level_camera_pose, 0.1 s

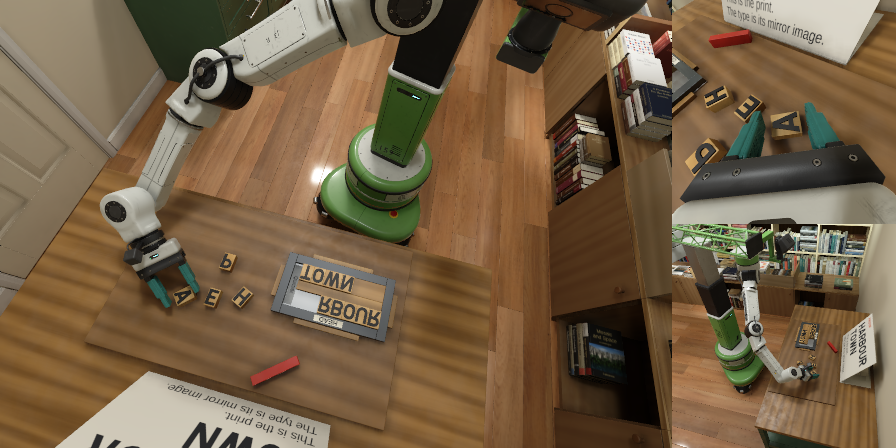R -320 746 149, 41 58 -70, -86 0 -51, 57. Base. Camera 794, 5 91 41, 100 -6 0
R420687287541558430414500449057 B500500500

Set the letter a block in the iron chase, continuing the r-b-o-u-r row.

R420688287541558430414500449057
